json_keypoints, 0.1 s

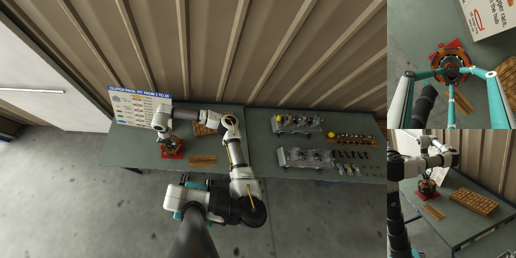R 341 247 178, 0 -1 -100, 59 -81 1, 44, tips 0 -26 198, 25 15 199, -25 15 199. Base. Camera 39 11 1115, 42 8 -91, 20 -98 0
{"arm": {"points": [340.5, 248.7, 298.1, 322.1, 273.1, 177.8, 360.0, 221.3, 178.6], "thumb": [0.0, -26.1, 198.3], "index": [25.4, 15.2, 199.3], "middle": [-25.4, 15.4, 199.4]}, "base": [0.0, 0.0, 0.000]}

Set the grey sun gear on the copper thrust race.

{"arm": {"points": [338.5, 251.0, 297.9, 326.4, 268.4, 177.2, 353.9, 227.7, 178.6], "thumb": [0.0, -1.5, 190.4], "index": [-10.6, -4.7, 184.3], "middle": [10.9, -3.7, 184.5]}, "base": [-0.2, 0.1, 0.000]}
